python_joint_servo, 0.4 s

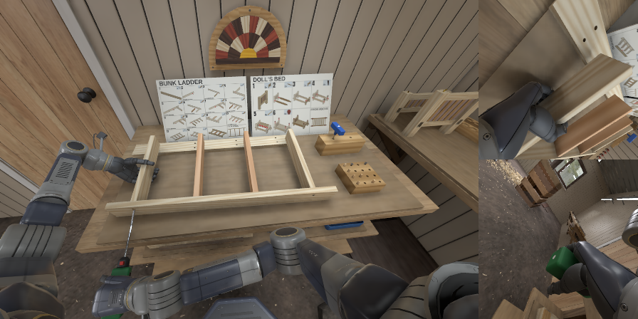R joints -26 39 -78 83 10 -38 14, 207 324 787, 25 35 -90, -14 93 33, 17, tips 11 13 128, 24 48 112, 5 41 115, -12 47 116, -37 84 109. L joints 44 66 -53 33 96 -94 67, 597 299 892, 2 -100 -8, -20 -8 98, 34, tips 16 -23 122, 21 -76 124, 4 -68 125, -12 -73 120, -27 -83 109. Torso joints 532. Base. Head -4 45. Camera 116 -2 1395, 70 -5 -71, -7 -100 0
right.servo_j([-0.447, 0.683, -1.365, 1.447, 0.177, -0.669, 0.238])
right.gripper.move(0.017)
right.move_thumb(0.011, 0.013, 0.128)
right.move_index(0.024, 0.048, 0.112)
right.move_middle(0.005, 0.041, 0.115)
right.move_ring(-0.012, 0.047, 0.116)
right.move_little(-0.037, 0.084, 0.109)
left.servo_j([0.775, 1.153, -0.929, 0.569, 1.678, -1.645, 1.170])
left.gripper.move(0.034)
left.move_thumb(0.016, -0.023, 0.122)
left.move_index(0.021, -0.076, 0.124)
left.move_middle(0.004, -0.068, 0.125)
left.move_ring(-0.012, -0.073, 0.120)
left.move_little(-0.027, -0.083, 0.109)
torso.move(0.532)
base.move(0.000, 0.000, 0.000)
head.move(-0.070, 0.784)

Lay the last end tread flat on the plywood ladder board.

right.servo_j([-0.434, 0.728, -1.364, 1.451, 0.278, -0.676, 0.213])
right.gripper.move(0.001)
right.move_thumb(0.010, 0.022, 0.128)
right.move_index(0.019, 0.040, 0.106)
right.move_middle(0.005, 0.037, 0.112)
right.move_ring(-0.010, 0.038, 0.111)
left.servo_j([0.780, 1.153, -0.932, 0.584, 1.675, -1.643, 1.176])
left.gripper.move(0.019)
left.move_thumb(0.018, -0.072, 0.100)
left.move_index(0.020, -0.045, 0.115)
left.move_middle(0.005, -0.051, 0.118)
left.move_ring(-0.011, -0.063, 0.118)
left.move_little(-0.026, -0.078, 0.109)
